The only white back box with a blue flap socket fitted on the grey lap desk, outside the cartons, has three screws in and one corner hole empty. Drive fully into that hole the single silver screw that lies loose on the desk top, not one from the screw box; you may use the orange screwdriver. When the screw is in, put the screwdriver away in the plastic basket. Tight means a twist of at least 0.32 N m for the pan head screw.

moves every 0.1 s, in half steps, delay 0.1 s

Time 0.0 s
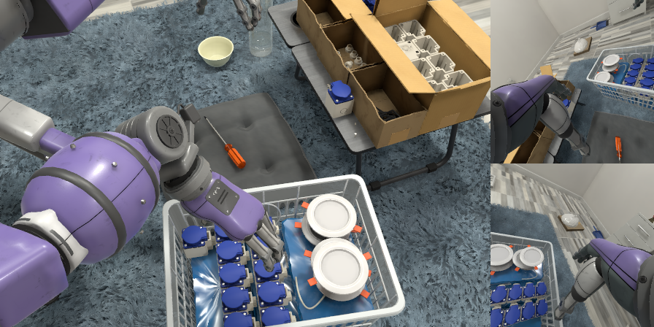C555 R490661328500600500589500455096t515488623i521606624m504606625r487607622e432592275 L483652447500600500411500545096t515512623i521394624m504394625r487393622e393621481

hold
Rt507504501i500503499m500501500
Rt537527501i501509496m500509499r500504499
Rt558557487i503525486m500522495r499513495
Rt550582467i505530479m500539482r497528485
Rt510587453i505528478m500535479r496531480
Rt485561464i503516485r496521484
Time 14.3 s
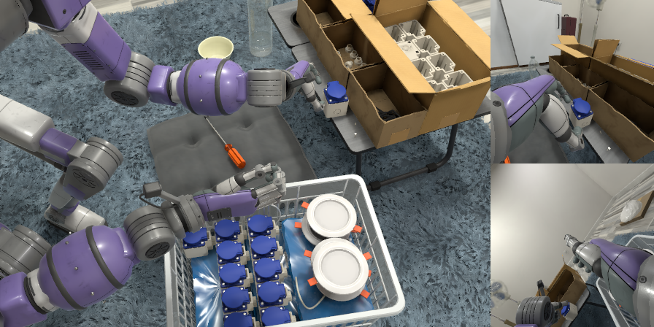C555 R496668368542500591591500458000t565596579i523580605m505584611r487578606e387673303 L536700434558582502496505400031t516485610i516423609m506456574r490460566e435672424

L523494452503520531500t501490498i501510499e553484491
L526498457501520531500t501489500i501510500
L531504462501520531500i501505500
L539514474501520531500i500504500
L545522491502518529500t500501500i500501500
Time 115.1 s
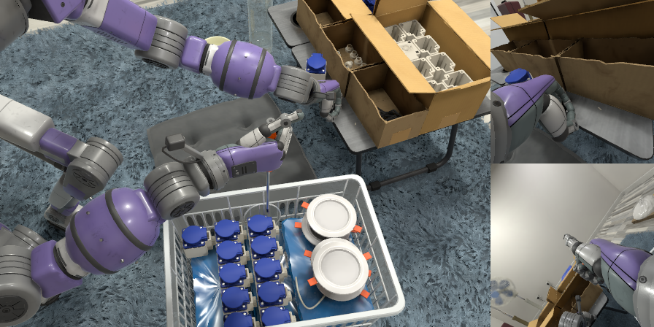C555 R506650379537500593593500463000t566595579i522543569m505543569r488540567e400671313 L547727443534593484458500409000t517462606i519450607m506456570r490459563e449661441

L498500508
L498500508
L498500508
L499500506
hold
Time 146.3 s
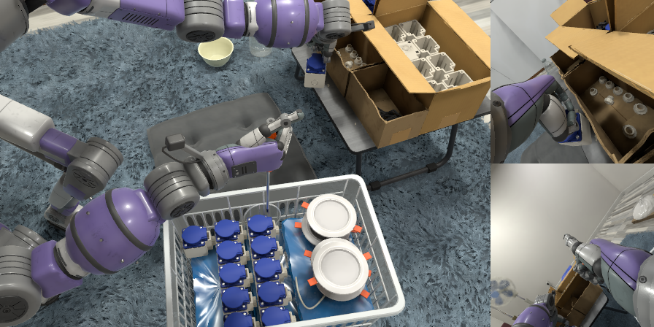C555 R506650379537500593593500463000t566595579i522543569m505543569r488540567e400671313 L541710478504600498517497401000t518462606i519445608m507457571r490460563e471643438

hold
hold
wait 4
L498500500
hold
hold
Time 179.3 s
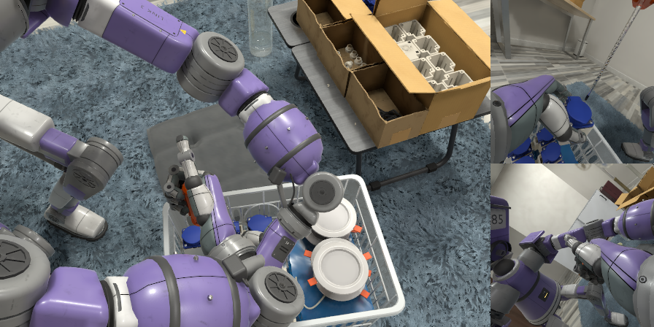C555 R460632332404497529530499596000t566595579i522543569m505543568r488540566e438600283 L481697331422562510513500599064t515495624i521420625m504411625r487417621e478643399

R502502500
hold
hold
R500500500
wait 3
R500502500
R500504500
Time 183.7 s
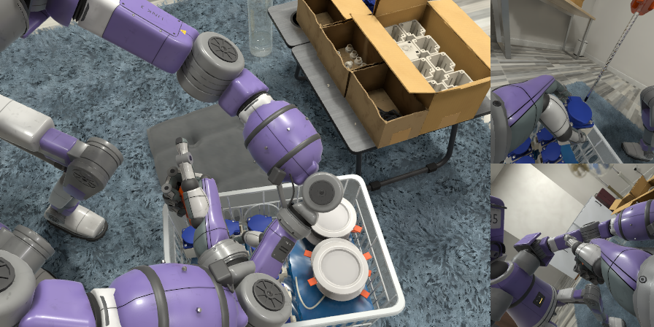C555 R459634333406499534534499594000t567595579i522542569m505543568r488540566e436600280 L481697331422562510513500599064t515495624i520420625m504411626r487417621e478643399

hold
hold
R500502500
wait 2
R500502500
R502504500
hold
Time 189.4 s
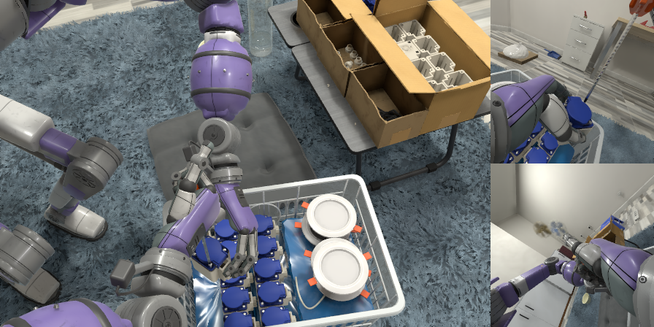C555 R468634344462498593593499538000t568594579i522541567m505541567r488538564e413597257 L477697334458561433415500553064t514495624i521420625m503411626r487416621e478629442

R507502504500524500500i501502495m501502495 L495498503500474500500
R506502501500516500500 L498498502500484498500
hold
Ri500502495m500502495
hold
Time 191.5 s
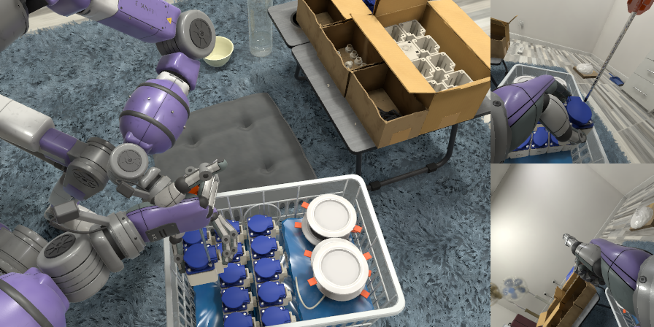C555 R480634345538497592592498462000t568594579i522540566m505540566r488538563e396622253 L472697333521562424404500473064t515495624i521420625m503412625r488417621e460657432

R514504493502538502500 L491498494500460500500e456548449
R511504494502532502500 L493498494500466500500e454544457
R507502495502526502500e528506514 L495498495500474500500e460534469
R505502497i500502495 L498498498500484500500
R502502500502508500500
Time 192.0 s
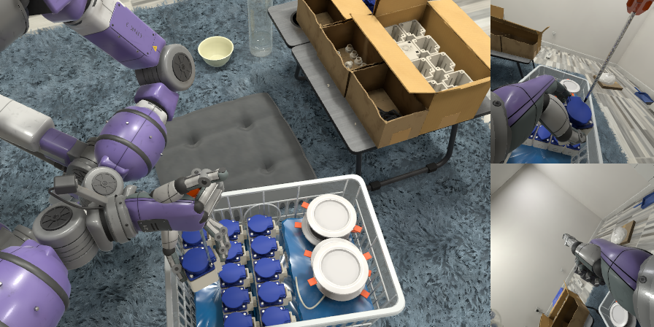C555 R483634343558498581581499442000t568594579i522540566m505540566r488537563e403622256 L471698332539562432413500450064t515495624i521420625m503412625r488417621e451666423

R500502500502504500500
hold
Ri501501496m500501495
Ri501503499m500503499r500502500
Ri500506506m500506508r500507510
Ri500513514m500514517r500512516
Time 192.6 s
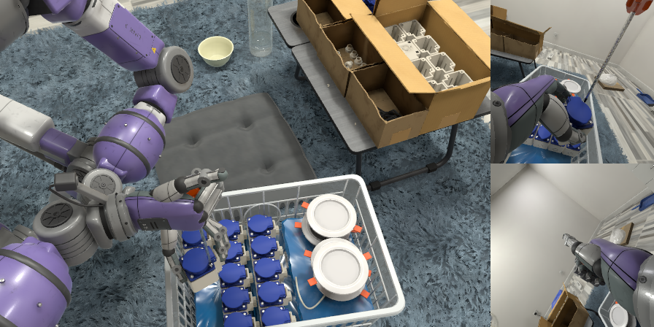C555 R483634343559498581581498441000t568594579i522540567m505540567r488538565e403623256 L472698332540562432414500450064t515495624i521420625m503412625r488417621e451666423

Rt496502501i500512512m500516518
Rt497501501i501511508m500514513r500508508
Rt497501500i501507504m500507506r500506505 Lt504462494m501512499r500504500
Rt497501500i500508503m500501501r499507504
Rm500499499r500504502
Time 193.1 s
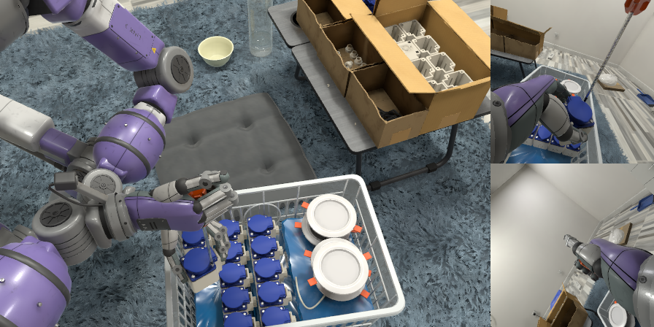C555 R483634343560498580580499440000t564596580i522555582m505558588r488552582e403623256 L472698332540562433414500449064t518495625i521420625m503412626r487418621e451666423

Rr500500499 Lt501462494m500511498
Rm500499499r500497498
Ri500497499
Ri500496498
R498498502500490500500t501500500i500496498e499484496 L502498502500510500500t500462494i500522496
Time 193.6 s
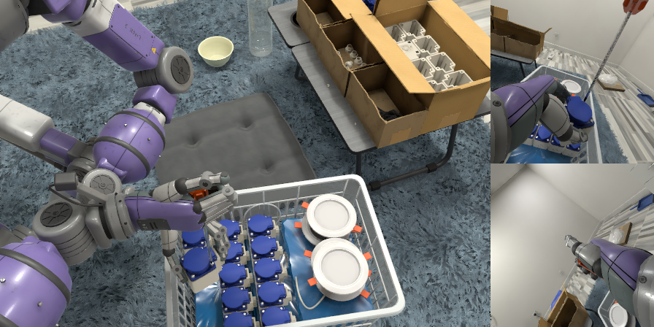C555 R483634343560498580580499440000t563596580i522559584m505556586r488552582e403623256 L472697332540562433414500449064t518495625i521420625m503412625r487418622e450666423

R493498505500480500500i500497499e495468487 L505498505500526500500
R487498503500466500500i500498499 L510500508500546500500
R481498504500454498500e466478478 L514500511500560500500
R481500502500454500500i500499499 L514498509500558500500
R485500503500462500500 L513498507500546500500t500462494r501504500
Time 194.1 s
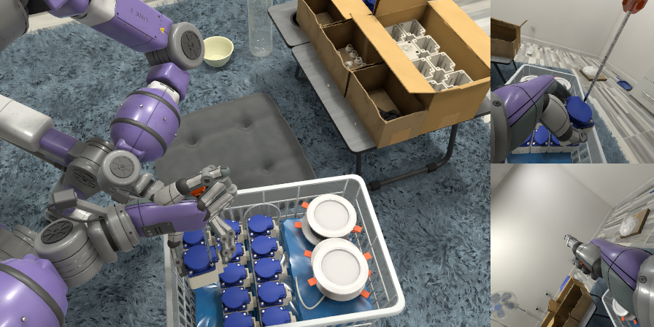C555 R479634345536497593593499464000t564596580i522555582m505556586r488552581e398617252 L473698334515562423402501482064t517495624i521420625m503412625r487418622e460654438

R485498501500468500500 L511498505500540500500e531448537
R488500499500470500500i500501500e486506497 L511500505500538500500e528450531
R491502496500472500500e511470496 L511500505500538502500e525454526
R488500497500470500500e531438497 L512500503500540502500e522456521
R486498499500466500500e540430503 L514498503500542500500e523458515
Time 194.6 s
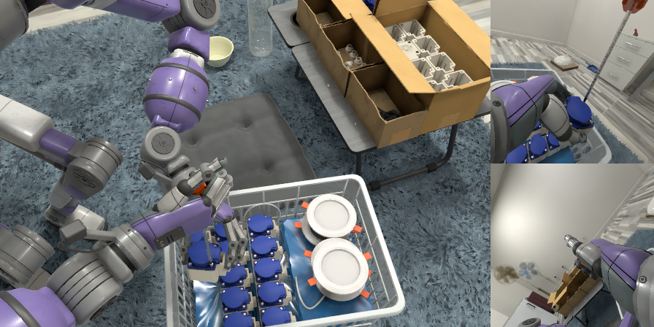C555 R475634345508497600600499492000t564596580i522555582m505556586r488552581e397614251 L475698334486562423402500518064t516495624i521420625m503412625r487417622e467642446

R484498500500460500500 L514498501500550500500e527456506
R480500498500452500500 L517500498500560500500t500462494e537454492
R479500493500446502500 L520498494500568500500
R480500489500444502500 L518498492500568502500
R480500487498444500500 L519498490500568502500e544474440
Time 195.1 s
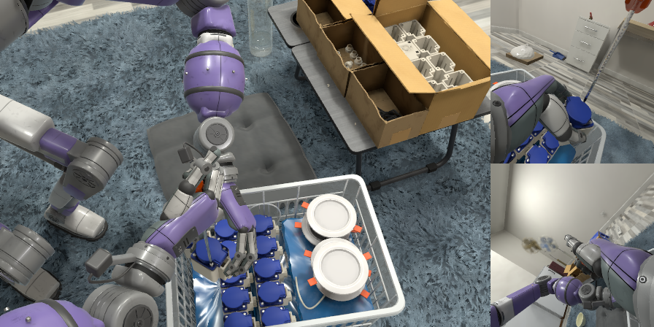C555 R469634344468497595595499532000t564596580i522555582m505556586r488552581e412597257 L477698334449562440424500565064t515495624i521420625m503412625r487417622e477631441

R481500486498444500500 L517498489500570500500e536490428
R483500484500446502500 L513500488500570500500e531498413
R485500484502444502500 L512500484500570500500
R487500483502444500500 L510500482500570500500
R490500481500444500500 L508498481500570500500
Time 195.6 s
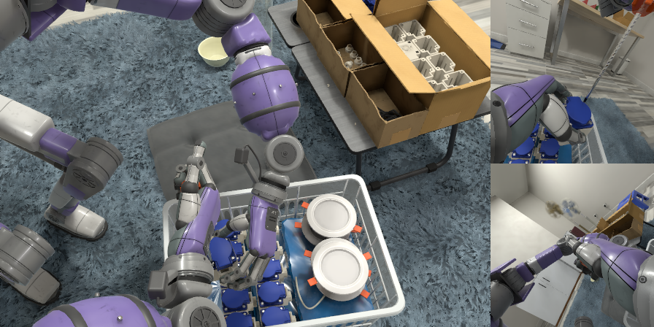C555 R462634338426498567567500574000t564596580i522555582m505556586r488552581e427596269 L480698332423562482477500597064t514495624i521420625m503412625r487417622e485631416

R493498484500454500500 L503498484502558500500
R494498489502466500500 L501498486502544500500
R495498493502480500500 L500498492500528500500
R498500498
R500500500
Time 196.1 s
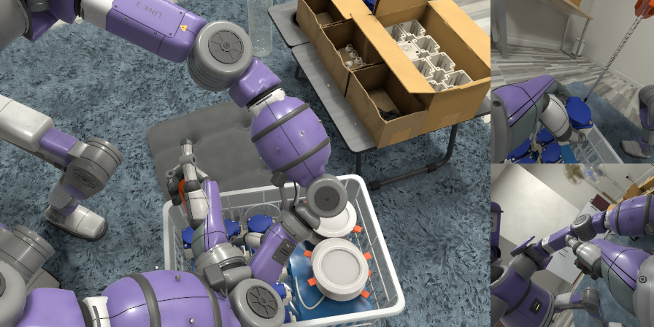C555 R460634334409498541541500591000t564596580i522555582m505556586r488552581e434599278 L481697330422562514518500598064t514495624i521420625m503412625r487417622e482633393

hold
hold
Ri500499498m500499497r500499498
R500500500500498500500i500494489m500494488r500494488
Rm500493488
Ri500499500m500494488r500497493
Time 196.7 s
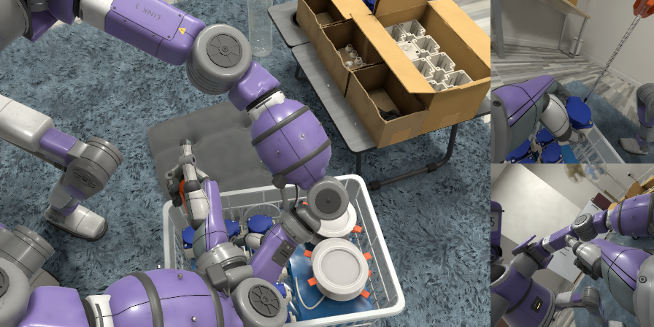C555 R460634334408498540540500592000t564596580i522552576m505552579r488548574e435600278 L481697330423562514518500598064t514495624i521420625m503412625r487417622e482633393

Ri500501500m500500501r500501500
Ri500500499m500500499r500500499
R500500500500500500500i500500498r500500499 Lt503462494m501512499r502504499
Ri500499498
Ri500499497m500500497r500500498
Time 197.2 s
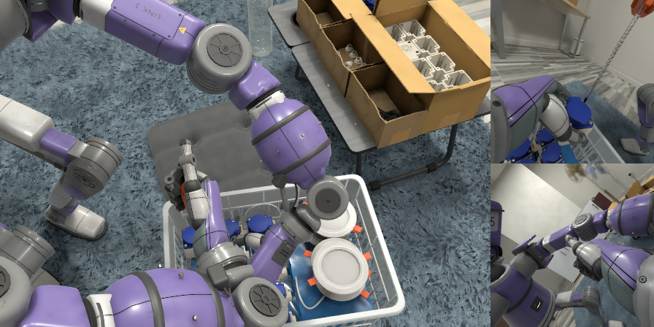C555 R460634334409498540540499591000t564596580i522551576m505549575r488547573e435600278 L481698330423562514518500598064t515495624i521420625m504412626r487417622e482633393

hold
Ri500499497m500499496r500499497
Ri500499497
hold
Ri500499497m500500496r500499497
hold
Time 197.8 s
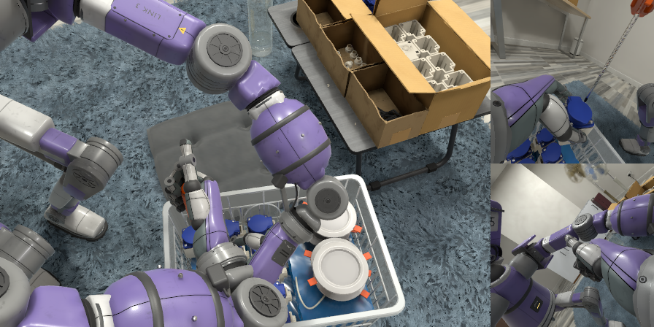C555 R460634334409498541541500591000t565596580i522549574m505548573r488546572e434600278 L481698330423562514517500598064t516495624i521420625m504412626r488417621e482633393

R500500502500504500500i500499497m500500496 L500498502500494500500
R501500506500512500500i500499497 L499498506500482500500
R502500511500522500500m500500496r500500497 L498498510502468500500
R505500513500532500500i500499497m500500496r500500497 L497498514500454500500
R508500512500536500500m500500496r500500497e469482463 L495498515500446500500
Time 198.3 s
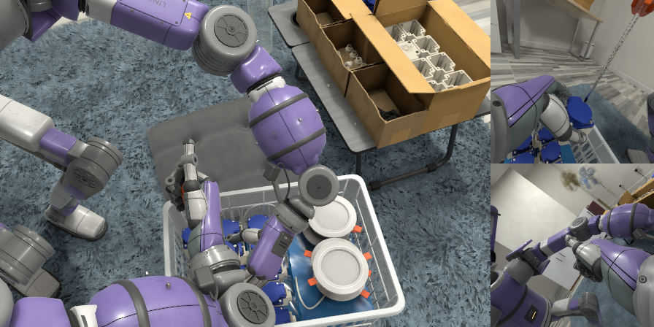C555 R461634336416498554554499584000t565596580i522548573m505547572r488545570e430598273 L481698331422562497496500600064t515495624i521420625m504412626r488417621e485631409

R508500512500538500500i500500497m500500496r500500497 L493498515500444502500
R508502512500538500500i500500497 L493498515500442502500
R508502512500538500500i500500497m500500497r500500498 L491498512500442500500
R510502512500538500500i500500498m500501499 L489498512498444500500
R510502510500540500500m500501498 L487498512498444500500
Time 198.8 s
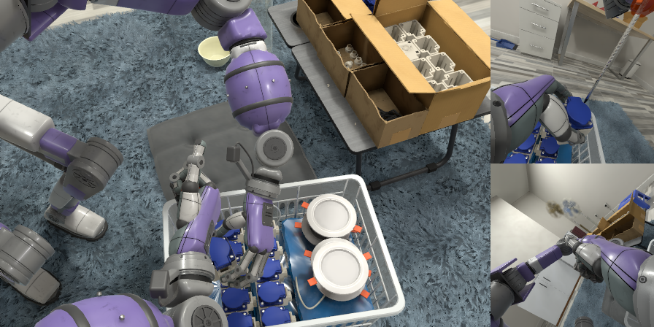C555 R464634341438498579579499562000t565595580i522545571m505544570r488543569e421595263 L479698334433562459447500585064t513495624i521420625m504411626r488416621e481630434

R512502509500540500500i500500498m500501498 L488498510500442500500t506462494m500513498
R512502509500540500500r500501498 L486498507500442500500
R514502509500540500500i500501496m500501495r500500497 L487498505500444500500
R515502507500540500500i500501496 L485498505500444498500t507462494r500504500
R513502505500540500500i501501496r500500497e460528477 L483498502498444498500
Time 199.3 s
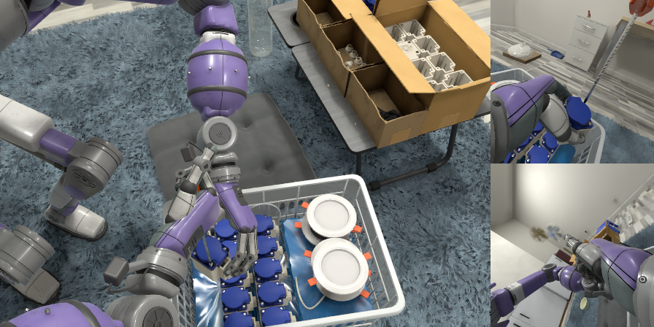C555 R469634344468498595595499532000t565595580i522544570m505543569r488542568e410599255 L476698335462562432413499549064t513495624i521420625m504411626r488416621e473635446

R513502505500540500500i501501496m500501495r500501497e456542478 L484498500498442500500
R515502505502540500500r500501496e451558479 L484498499498442500500
R516502501502540500500i500501496 L484498497500442498500t507462494
R516502501500538500500i500501496m500502495r500501497 L487498495500446498500
R515502499500536500500r500501497 L487498493498452498500e467560456
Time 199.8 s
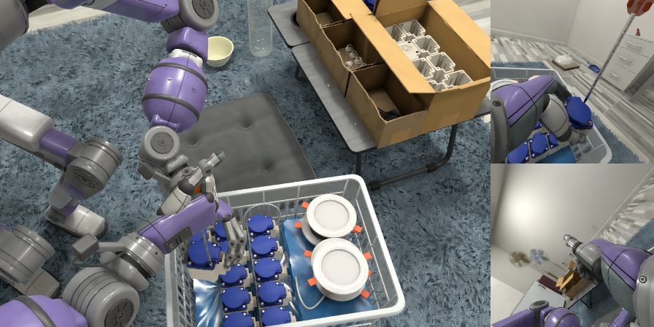C555 R474634346502498600600499498000t566595580i522543569m505541568r488540566e398613251 L474698334500563422400500501064t514495624i521420625m504411626r488416621e463649443

R513502499500532500500i500501496m500502495e442606512 L489498494498454500500e469554452
R509500496502526500500r500501496 L491498494500462500500e471546453
R507502495502522500500i500501496m500502495e479544510 L493498496500468500500e474538460
R509504496502522500500i500501495 L495500497500470498500t507462494m499512498r500504500e474536460
R511504498500524500500m500502495r500501496 L495500495500468498500
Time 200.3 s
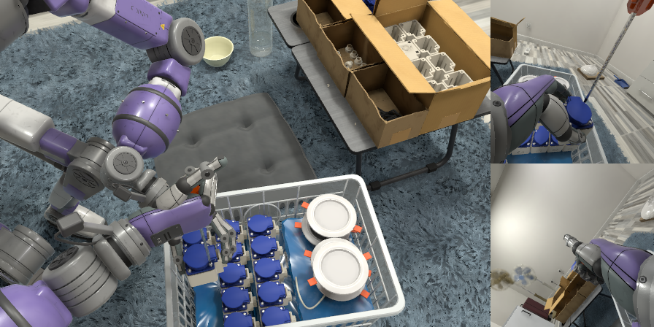C555 R477634345523497597597499477000t566595580i522541568m505541567r488540565e390629253 L472697333525562426405500469064t515495624i521420625m504411626r488416622e456661432

R513502497500530500500 L492498490500460500500
R513504495500534502500m500502495 L490498490500452500500e431554430
R511504494500532502500r500501496 L490498492500454500500e420550435
R509504496502526502500m500502495e525494508 L493498494500464500500e429538450
Ri501501495 L497498497500480500500
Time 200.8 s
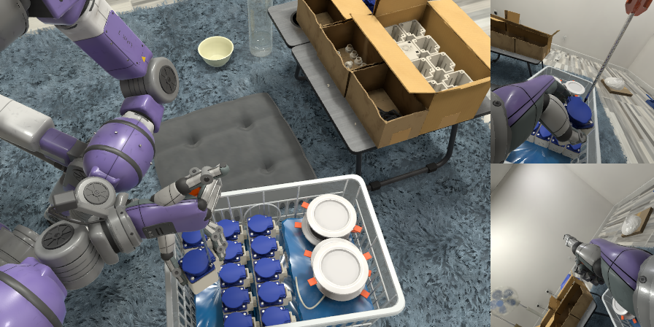C555 R481634344546498589589499454000t566595580i522541568m505540566r488539565e397624254 L471698332549562439422500438064t515495624i521420625m504412626r487417622e440672418

R502502498500506500500r500501496
Rm500502495
hold
Ri500501496m500502496
R500502500i500504500m500504501r500503502
Ri500507507m500508511r500508510
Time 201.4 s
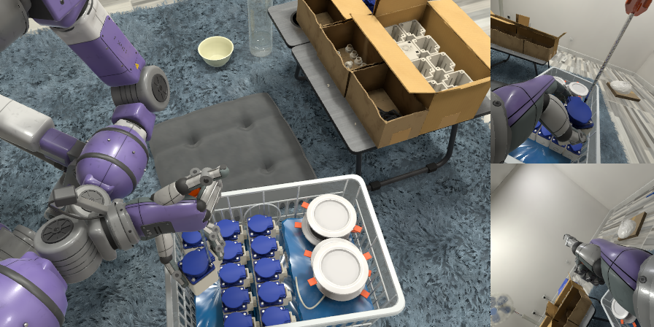C555 R481634344547498588588498453000t567595580i522541568m505540567r488539565e398624254 L471698332551562440424500435064t515495624i521420625m504412626r487417622e438673417

Ri500512513m500513517r500512515
Ri500514513m500515517r499510513 L500496500
Rt498501500i500512509m500512511r499508508
Ri500508504m500506505r500506505
Ri500504501m500501500r500503502
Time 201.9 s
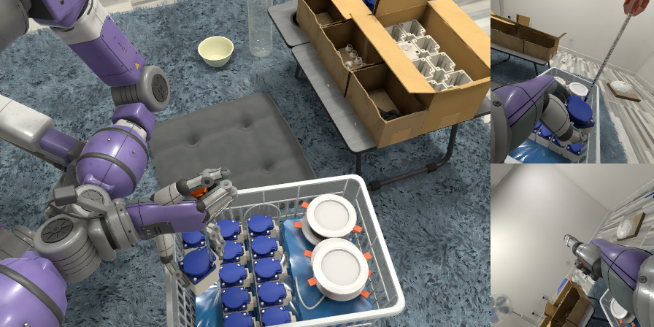C555 R481635344548498588588499452000t564596580i522557584m505557587r488552582e398623254 L471697332551562441424500435064t519495625i521420625m503412626r487418622e438673416

Lt502462494r501504500
Rr500499499
Ri500499499r500499498 Lt500462494m501511498
Ri500498499
R500500500502498500500r500499499 L500500502500502500500
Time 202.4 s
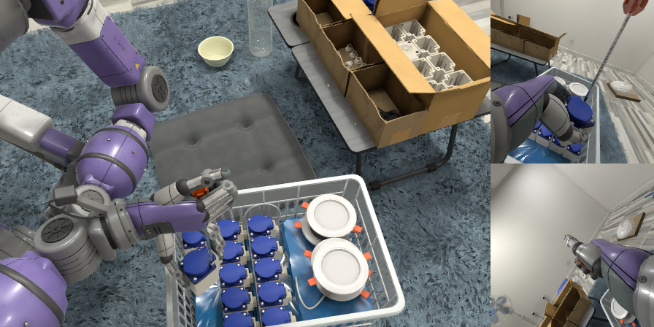C555 R481634344548498588588499452000t564596580i522558583m505557586r488553582e398624254 L471697332551562441424500435064t518495625i521420625m504412626r487418622e438673416

R496500501502490500500i500498499 L503500503500514500500e498496526
R491498502500482500500 L507500508500528500500e503490552
R487498503500470500500i500498498 L510500510500546500500t500462494
R485498503500462498500 L512498511500556500500
R487500501500468500500i500498499 L510498510500548500500
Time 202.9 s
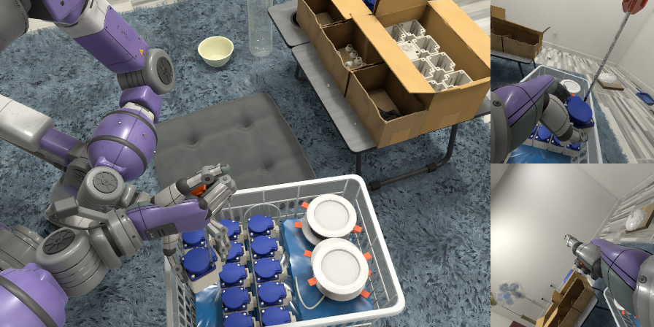C555 R478634345529497596596499471000t564596580i522556582m505556586r488552581e393624252 L472697333531563429408500460064t517495625i521420625m504412626r487418622e443668431

R492502500500480502500 L505498507498530500500
R492496508500484500500e478548516 L503498503498520500500
R492490517503482497500i500501500e467594540 L503498503500518500500t500462494r501504499
R495498503500488498500e450622559 L505500503500516500500
R499508485500494502500e456596554 L505500503500516500500
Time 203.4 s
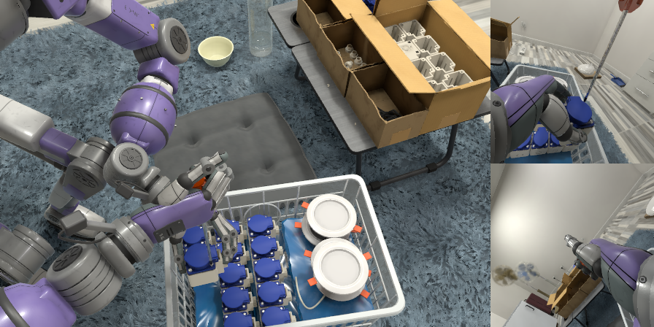C555 R475633347513497599599498487000t564596580i522555582m505556586r488552581e385642259 L473697334515562423402500480064t516495625i521420625m504412626r488417621e450661439

R501510484497496503500e474552533 L503500503500516500500
R495500497500488500500 L505498503500522500500
R488498499500474498500 L512500503500540500500e542450534
R484498499500460498500t501500500 L518500504500558500500e555430541
R482498496502454500500 L520500504500566500500e561422532
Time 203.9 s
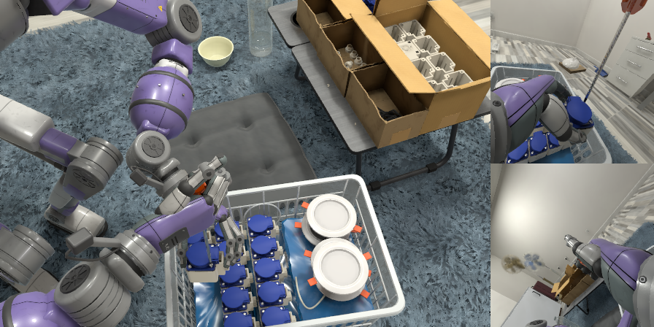C555 R473635345495498600600499505000t564596580i522556582m505557586r488552581e384653267 L474698334492562422401500511064t515495625i521420625m504412626r488417621e458651446

R481498494502454500500 L520498502500568500500e562424516
R483498492500456500500t501499500 L519498498500566502500e567428492
R483498492500454500500 L521496496500568502500
R484500490500454500500t499500500 L522496495500568500500
R484500488500454500500 L522496493500568500500e571434429
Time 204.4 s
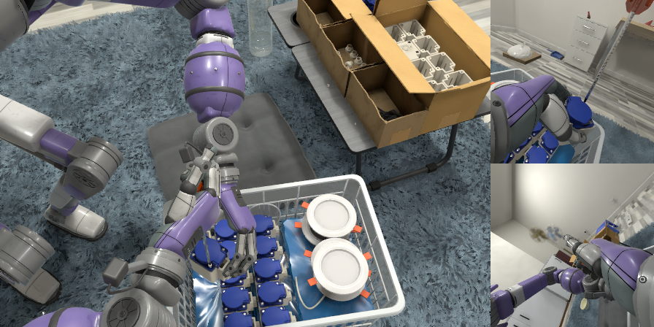C555 R467634343456497590590499544000t566595580i522556582m505557586r488552581e396652271 L477697334448562441425500566064t515495625i521420625m504412626r488417621e476632442

R487500487500454500500 L521498490500568500500e557454416
R488500487500454500500 L515500489502568500500
R488500487498454500500 L513500487502566500500
R489500485498454498500 L512500484502568500500
R491500484500454500500 L510500482500568500500
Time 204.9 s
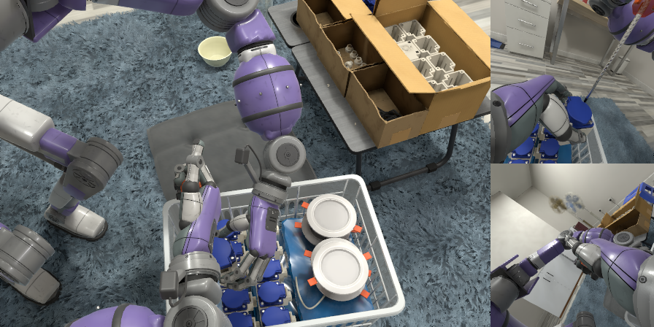C555 R462634338423498564564499577000t565595580i522556582m505557586r488552581e412647276 L480697332423562482477500597064t515495624i521420625m504412626r488417621e486626417

R491500484500456500500 L506498481500566500500
R494500489500464500500 L503498484500554500500
R496500491500474500500 L500498490500538500500
L497500495500520500500
hold
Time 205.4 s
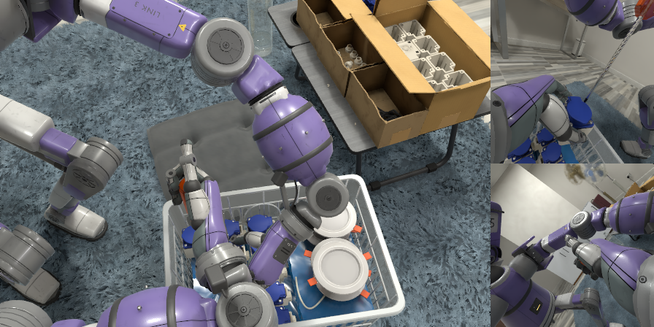C555 R460634334409497540540499591000t565595580i522555582m505557586r488552581e422642283 L481697330423562514518500598064t515495624i521420625m504412626r488417621e483630391

hold
hold
Ri500496493m500495492r500496492
R500500500i500494489m500493488r500494488
R500500500500498500500i500496493m500493488r500495488
Ri500500501m501500500r500500501
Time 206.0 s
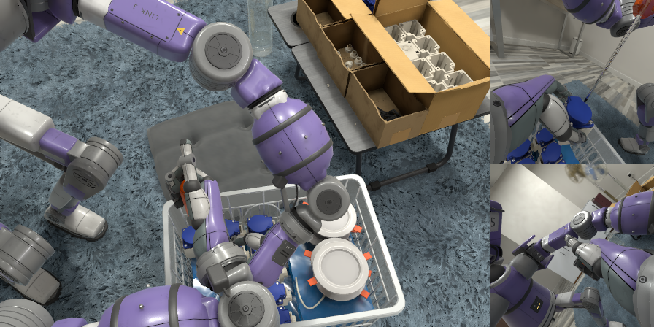C555 R460634334409497541541499591000t565595580i522551575m505551577r488547573e422642283 L481697331423562514518500598064t515495625i521420625m504412626r488417621e483630391

Ri500500499m500501500r500500499
Ri500500499m500500499r500500499 L500498500
Rm499500498r500500498
Ri500499497m500500498r500500498
Rm500500497
